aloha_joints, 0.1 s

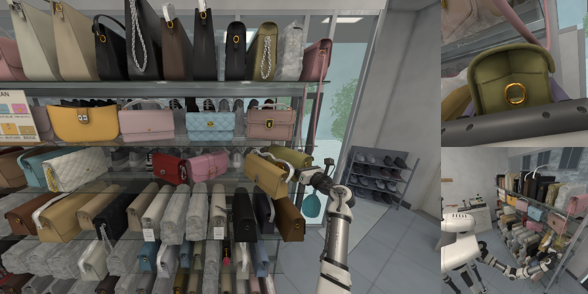R joints 50 58 -13 75 -94 56 -46, 900 -340 1223, 93 33 16, 33 -94 -1, 75. Torso joints 659. Base. Head 0 17. Camera 264 0 1496, 96 0 -30, 0 -100 0
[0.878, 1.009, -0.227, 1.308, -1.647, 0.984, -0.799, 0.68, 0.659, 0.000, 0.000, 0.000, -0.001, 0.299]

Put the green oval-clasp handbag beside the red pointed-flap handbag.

[0.905, 0.986, -0.223, 1.354, -1.639, 1.002, -0.783, 0.59, 0.659, 0.000, 0.000, 0.000, 0.000, 0.299]
